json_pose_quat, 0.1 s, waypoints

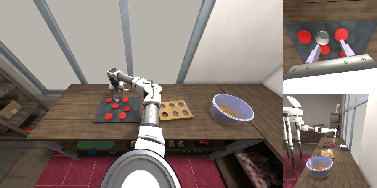R 841 195 852, -1 -1 -100, 19 -98 0, 65. Base. Head -1 45. Camera 251 -1 1455, 70 -1 -71, -1 -100 0
{"arm": {"position": [0.841, 0.195, 0.852], "rotation": [0.003, 0.996, 0.093, -0.007], "gripper": 0.065}, "base": [0.000, 0.000, 0.000], "head": [-0.014, 0.789]}

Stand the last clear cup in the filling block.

{"arm": {"position": [0.848, 0.217, 0.846], "rotation": [0.003, 0.994, 0.110, -0.002]}, "head": [-0.017, 0.782]}
